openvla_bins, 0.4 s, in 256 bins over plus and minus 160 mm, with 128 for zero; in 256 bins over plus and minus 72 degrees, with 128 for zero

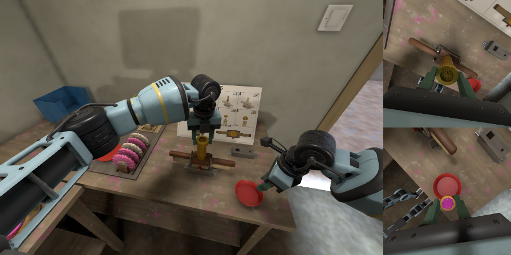R 238 185 486, -20 65 73, 65 -47 59, 35. L 41 51 556, 1 78 62, 100 -5 5, 48. Base. Camera 1369, 0 -78 -63

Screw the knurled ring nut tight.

128 128 128 128 128 128 51 128 128 128 129 194 181 79 128 128 128
